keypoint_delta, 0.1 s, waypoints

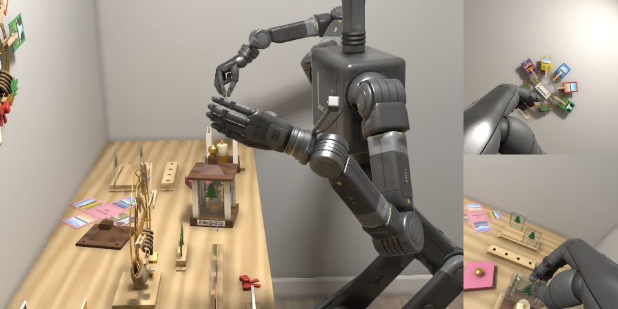R -29 475 2085, -9 95 -30, -100 -7 7, 0, tips 14 39 124, 24 51 126, 6 53 125, -10 43 56, -22 42 51. L 0 319 1263, -67 -18 73, 64 36 68, 96, tips 15 12 123, 21 -106 124, 4 -106 125, -13 -107 122, -28 -104 102. Base. Camera 752, -1 32 95, 100 2 0

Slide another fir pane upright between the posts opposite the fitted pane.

R528520513501501502501501502t503516494i497490496m500494497r500500500l501500500 L499500500500500500500500500 B500500500
